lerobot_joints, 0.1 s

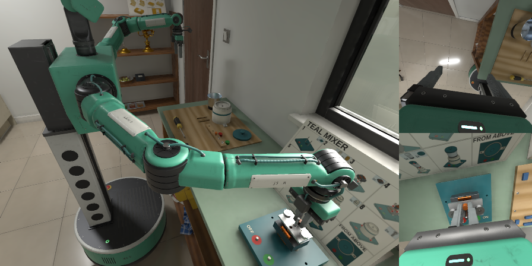R joints 87 69 -87 52 89 -89 -17, 586 -739 119, 0 1 -100, 1 -100 -1, 12. L joints 134 64 -121 94 108 -98 26, 553 457 313, 0 0 -100, 0 -100 0, 110. Torso joints 602. Base. Camera 183 -943 647, 30 77 -57, 94 -35 3
{"right_j1.pos": 86.6, "right_j2.pos": 68.7, "right_j3.pos": -86.6, "right_j4.pos": 52.2, "right_j5.pos": 89.2, "right_j6.pos": -89.3, "right_j7.pos": -17.4, "right_grip.pos": 11, "left_j1.pos": 134.1, "left_j2.pos": 64.3, "left_j3.pos": -121.4, "left_j4.pos": 94.4, "left_j5.pos": 108.4, "left_j6.pos": -97.8, "left_j7.pos": 26.3, "left_grip.pos": 100, "t1.pos": 602.3, "forward.pos": 0.0, "left.pos": 0.0, "turn_left.pos": 0.0}

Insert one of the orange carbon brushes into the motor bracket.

{"right_j1.pos": 86.1, "right_j2.pos": 68.7, "right_j3.pos": -86.6, "right_j4.pos": 52.3, "right_j5.pos": 89.3, "right_j6.pos": -88.9, "right_j7.pos": -17.3, "right_grip.pos": 8, "left_j1.pos": 134.1, "left_j2.pos": 64.3, "left_j3.pos": -121.4, "left_j4.pos": 94.5, "left_j5.pos": 108.4, "left_j6.pos": -97.8, "left_j7.pos": 26.3, "left_grip.pos": 100, "t1.pos": 602.3, "forward.pos": 0.0, "left.pos": 0.0, "turn_left.pos": 0.0}
